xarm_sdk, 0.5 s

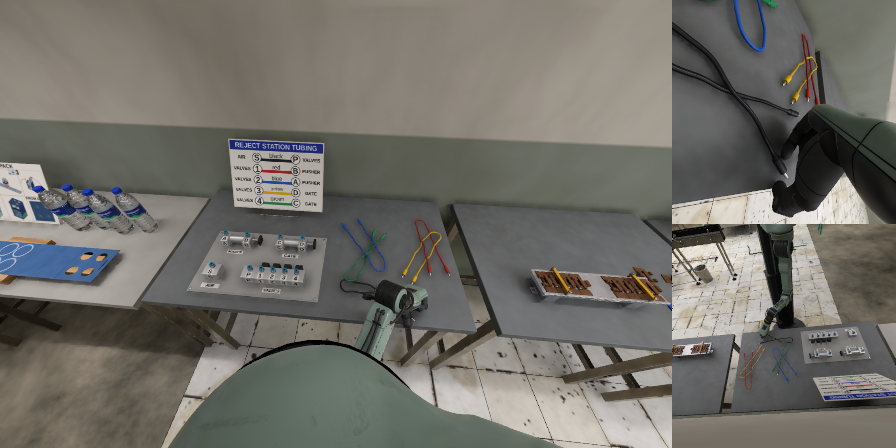R 318 -353 1, -38 -20 -90, 62 -78 -9, 21, tips 12 16 140, 27 57 122, 8 54 76, -13 52 67. Base. Head -15 48. Camera 99 -15 799, 65 -17 -74, -26 -97 0
arm.set_servo_cartesian([318.4, -353.2, 1.3, -174.3, 24.7, 41.2])
arm.set_gripper_position(152)
arm.move_thumb(12.1, 15.9, 140.4)
arm.move_index(27.1, 56.9, 122.1)
arm.move_middle(8.0, 54.2, 75.7)
arm.move_ring(-13.4, 51.8, 67.3)
base.move(0.0, 0.0, 0.0)
head.move(-14.8, 47.9)

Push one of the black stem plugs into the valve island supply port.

arm.set_servo_cartesian([330.6, -362.8, 2.4, -176.1, 24.4, 40.5])
arm.set_gripper_position(37)
arm.move_thumb(22.6, 52.0, 123.7)
arm.move_index(26.7, 57.3, 121.7)
arm.move_middle(8.0, 53.5, 76.3)
arm.move_ring(-13.4, 52.1, 67.4)
base.move(-0.2, 0.0, 0.0)
